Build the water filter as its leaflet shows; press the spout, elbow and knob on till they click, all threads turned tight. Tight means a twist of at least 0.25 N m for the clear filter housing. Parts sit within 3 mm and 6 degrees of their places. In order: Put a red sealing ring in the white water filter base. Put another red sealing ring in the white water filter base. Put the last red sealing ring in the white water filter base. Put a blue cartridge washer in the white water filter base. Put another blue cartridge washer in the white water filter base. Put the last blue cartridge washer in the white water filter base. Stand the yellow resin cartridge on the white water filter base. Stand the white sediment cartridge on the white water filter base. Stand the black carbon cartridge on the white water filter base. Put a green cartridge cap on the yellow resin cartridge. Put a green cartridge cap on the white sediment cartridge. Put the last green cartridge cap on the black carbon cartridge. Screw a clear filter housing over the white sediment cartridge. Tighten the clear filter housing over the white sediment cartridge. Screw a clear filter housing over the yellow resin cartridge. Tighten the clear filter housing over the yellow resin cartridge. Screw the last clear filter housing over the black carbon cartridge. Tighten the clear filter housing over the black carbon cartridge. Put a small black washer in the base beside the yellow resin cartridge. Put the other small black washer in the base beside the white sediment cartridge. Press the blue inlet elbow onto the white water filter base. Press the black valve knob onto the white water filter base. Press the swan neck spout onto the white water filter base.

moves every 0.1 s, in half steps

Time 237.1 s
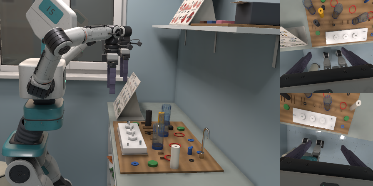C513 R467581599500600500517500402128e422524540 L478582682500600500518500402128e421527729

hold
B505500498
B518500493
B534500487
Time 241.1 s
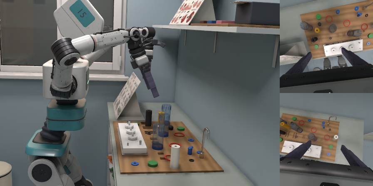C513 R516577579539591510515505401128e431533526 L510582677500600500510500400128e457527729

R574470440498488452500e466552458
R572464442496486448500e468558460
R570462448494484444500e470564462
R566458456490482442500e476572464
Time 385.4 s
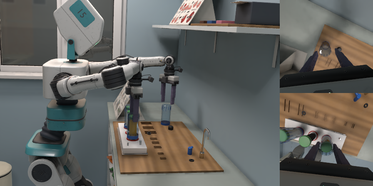C513 R495622617500600501526501403057e475556544 L547622715501600500563500422073e474566733

R498502502500604502500e496482504
R498502502500604502500
R498502502500604502500
R498502504500604502500e496482506
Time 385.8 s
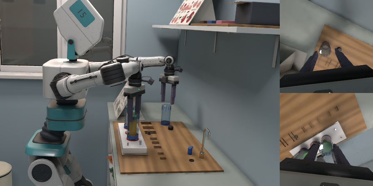C513 R495622617501600500440500420057e474553545 L547622714501600500563500422073e474566733

R500502504500604502500
R500502504500604504500
R500502504500604504500
R500502506500604502500e496480506
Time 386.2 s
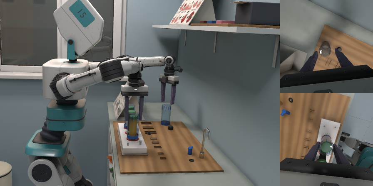C513 R495622617500600500403500478057e473550545 L547622715501600500563500422073e474566733

R500502506500604502500
R502502506502604502500
R502502506502604502500e494480508
R502502506502604502500
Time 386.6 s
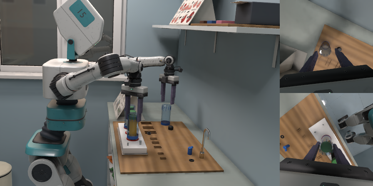C513 R495622617500600500416500554057e471545546 L547622714501600500563500422073e474566733

R502502506502604502500
R504502506502604502500e492480508
R504502504502604502500
R504502504502604502500
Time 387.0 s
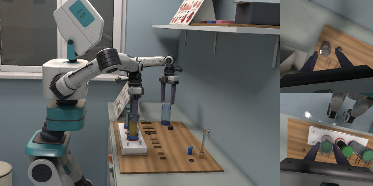C513 R495622617500600499481500598057e469540548 L547622715501600500563500422073e474566733

R504502504502604502500
R504502504502606502500e490474512
R504502502502606500500
R504502502500604500500
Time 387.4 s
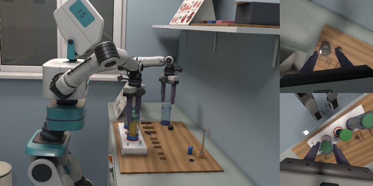C513 R495622617499600500565501576057e467535551 L547622715501600500563500422073e474566733

R504502502500604500500
R504502502500604500500
R504502500500604500500e484470520
R502502500500602500500
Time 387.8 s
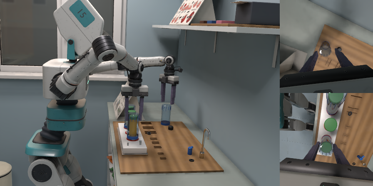C513 R495622617500600500600500506057e464529554 L547622715501600500563500422073e474566733

R502502500500594500500
R498502502500584502500e464436560
R500500502500564502511e450420586
R500500500498532502500
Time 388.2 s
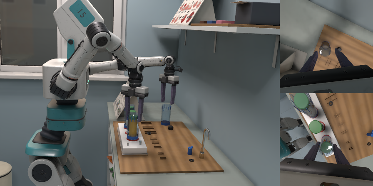C513 R495623617500600501588501452057e456517565 L547622715501600500563500422073e474565733

R500500500
hold
hold
R500500500500500500500
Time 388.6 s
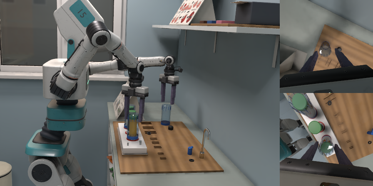C513 R495623617499600500587501451068e456516567 L547622715501600500563500422073e474566733

R500500500500480500500
R500500500500438500500
R498502500500408500500e532544450
R498502500500398500500e544568434
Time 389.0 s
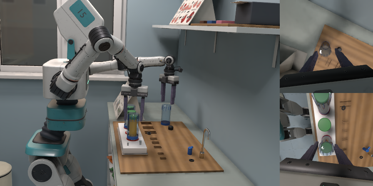C513 R495623618499600500600501501068e459521561 L547622715501600500563500422073e474566733

R502500498502396500500e542572442
R504500498502396500500
R500500500500396498500
R500500502500398498500
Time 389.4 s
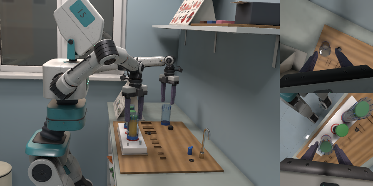C513 R495623617500600500569500573068e466533552 L547622715501600500563500422073e474565733

R500500500500398500500
R500500500500396500500
R500500500502396500500
R498502500502396500500e508520492
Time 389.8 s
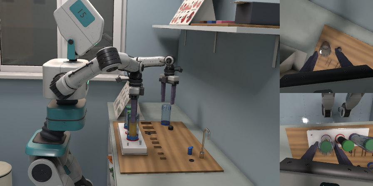C513 R495622617499600500506500600068e469539549 L547622715501600500563500422073e474566733

R500502500500396500500
R500500500500396500500
R500500500500396500500
R500500500502396500500e506518494
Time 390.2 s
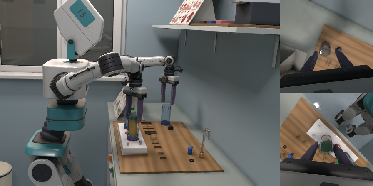C513 R495623617499600500425499566068e471544547 L547622715501600500563500422073e474565733

R500500500502396500500
R500500500500396500500
R500500500500396500500
R500500500502396500500e504514496
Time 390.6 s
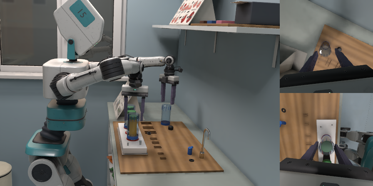C513 R495623617499600500400499492068e473548546 L547622715501600500563500422073e474565733

R500500500502396500500
R500500500500396500500
R500500500500398498500
R500500500500398498500e504512500
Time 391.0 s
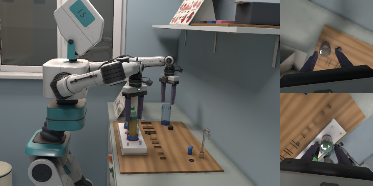C513 R495623617500600500436500423068e474552545 L547622715501600500563500422073e474565733

R498500500500396500500
R500500502500396500500
R502502500500396500500e504512498
R500502500500396500500
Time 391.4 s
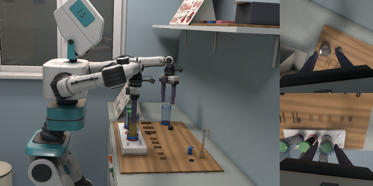C513 R495623617500600500511500401068e475555545 L547622715501600500563500422073e474566733

R500500500500396500500
R500500500500396500500e504514498
R500500500502396500500
R500500500500396500500
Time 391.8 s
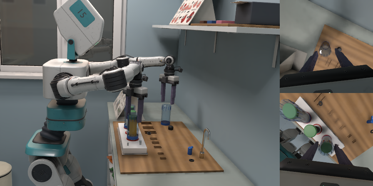C513 R495623617499600501579501439068e476559545 L547622715501600500563500422073e474566733

R500500500500416500500e502506500
R500500500500458500500
hold
hold
R500500500500500500484
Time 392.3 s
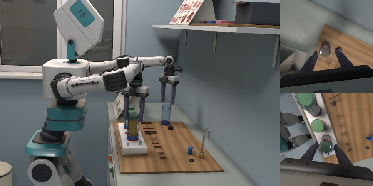C513 R495623617499600500593501464068e476560545 L547622715501600500563500422073e474566733

hold
hold
hold
hold
hold
R500500500500500500493
R500500500500500500504
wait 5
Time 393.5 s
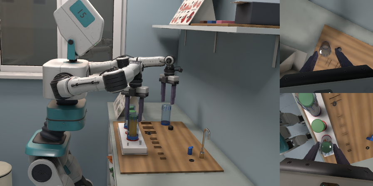C513 R495623617499600500593501464057e476560545 L547622715501600500563500422073e474566733

R502500500500546500500
R502500500500590500500
R500500500500602500500e494484498
R500500500498604500500
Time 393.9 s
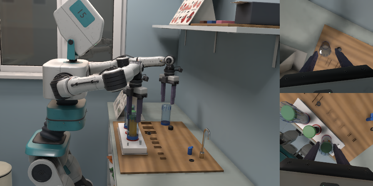C513 R495623617499600501562501421057e475558545 L547622715501600500563500422073e474566733

R500500500498604500500
R500500502498604500500e496482502
R500500502498604502500
R498500502498604502500
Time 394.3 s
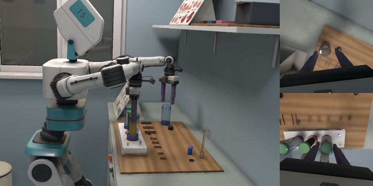C513 R495623617500600501486501401057e474555545 L547622714501600500563500422073e474566733

R498500502498604502500
R498500504498604502500e496480506
R500500504498604502500
R500500504498604502500
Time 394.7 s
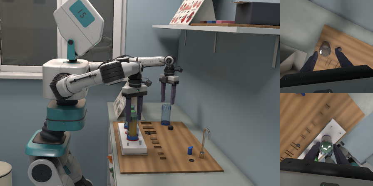C513 R495623617500600501419500441057e473551545 L547622715501600500563500422073e474566733

R500500504500604502500e498482510
R500500506500604502500
R500500506500604502500
R502500506500604504500e496478510
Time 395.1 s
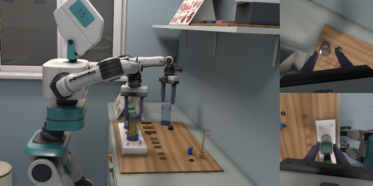C513 R495623617501600500402501518057e472548545 L547622714501600500563500422073e474566733

R502500506500604504500
R502500506500604502500
R502500506500604502500
R504500506500604502500e494478510
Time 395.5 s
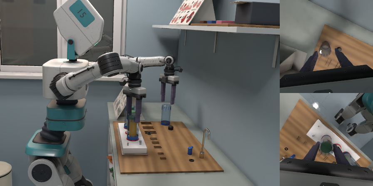C513 R495623617500600500444500583057e470543547 L547622715501600500563500422073e474566733

R504500504502604502500
R504500504502604502500
R504500504502604502500e492476512
R504500504502604502500
